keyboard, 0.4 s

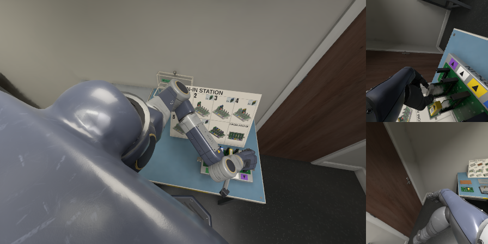R 555 136 -101, 7 66 74, 99 4 -14, 96, tips 15 -12 123, 21 106 124, 4 106 125, -13 107 122, -28 104 102. L 261 612 229, 13 75 65, -98 2 18, 7, tips 15 -31 124, 15 -63 126, 7 -44 67, -9 -40 61, -22 -39 55. Base. Head 45 56. Camera 722, 0 83 56, 100 0 0

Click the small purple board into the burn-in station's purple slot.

L> r15 middle 0 1 5 ring 0 0 1 little 0 -1 2
